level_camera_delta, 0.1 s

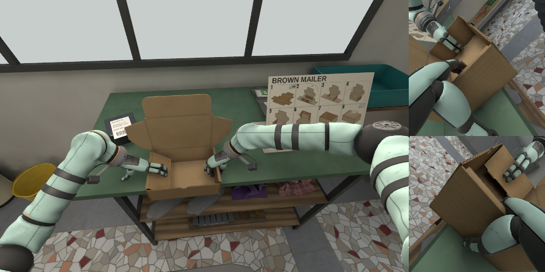R 45 559 343, 0 100 0, -99 0 -11, 6, tips 13 28 105, 18 46 104, 4 48 104. L -197 534 308, 2 100 -1, -99 2 -15, 81, tips 13 31 89, 18 -110 89, 4 -112 90. Base. Head -6 41. Camera 1412, 1 72 69, 100 -1 0

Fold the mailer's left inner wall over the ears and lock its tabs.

R503508500500500500499t500502499i500502501m500502501 L500502502500500501500t500500500i500501500m498502501 B500500500
